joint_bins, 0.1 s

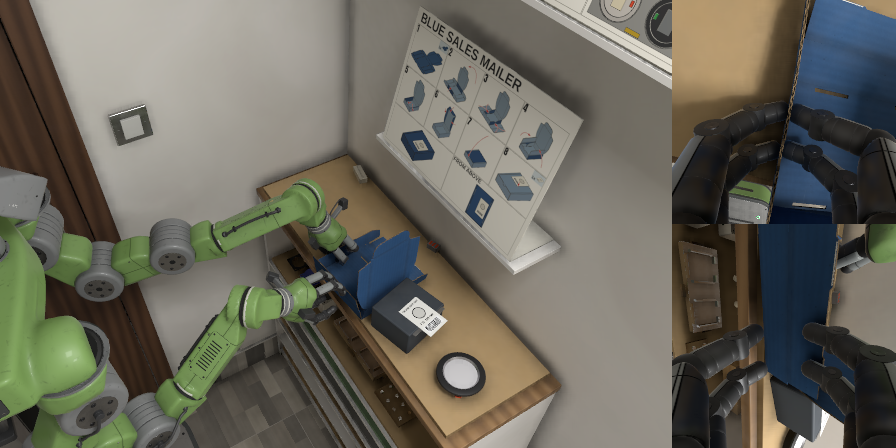R joints -9 -32 82 81 26 -89 27, 603 -120 938, 82 12 -56, 56 8 83, 32, tips 19 -24 147, 18 24 147, -18 23 147, -18 -23 147. L joints -20 37 57 19 30 -112 162, 706 6 897, 38 -1 -92, 28 -95 13, 0, tips 18 10 138, 18 -3 142, -18 -9 139, -18 4 140. Torso joints 545. Base. Camera 189 -841 2050, 35 59 -73, 86 -51 0

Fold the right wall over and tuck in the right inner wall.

127 131 126 126 124 131 128 63 128 128 128 128 128 128 128 128 128 128 128 128 128 128 128 128 128 128 128 1 128 128 128 128 128 128 128 128 128 128 128 128 128 128 128 128
